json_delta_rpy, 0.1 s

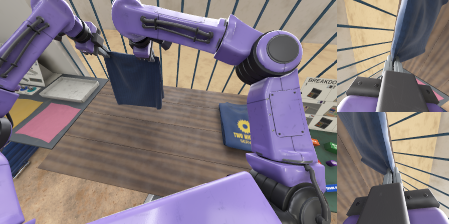R 611 -75 396, 55 -26 -79, 72 -34 61, 7. L 699 113 397, 55 -26 -79, -71 34 -61, 8. Base. Head -15 52. Camera 123 -20 638, 59 -16 -79, -26 -97 0

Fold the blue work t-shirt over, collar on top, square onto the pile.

{"right": {"grip": 0.06}, "base": {"forward": 0.3, "left": 0.0, "turn_left": -0.5}}
